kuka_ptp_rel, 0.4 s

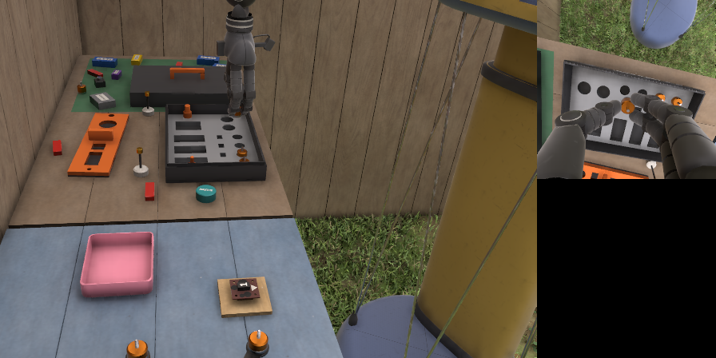R joints 77 68 -113 126 -64 -23 66, 469 -394 909, -1 0 -100, 22 97 0, 12, tips 0 -19 176, 15 16 179, -15 15 178. Torso joints 915. Base. Camera 1038 614 1412, -48 -71 -52, -85 52 7

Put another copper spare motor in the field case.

PTP_REL {A1 -3.05, A2 -5.27, A3 -1.04, A4 -2.86, A5 2.82, A6 -2.58, A7 1.11}
GRIP(0.0)
SET_torso({t1 -1.0})
SET_base({forward -0.1, left -0.1, turn_left -0.05})
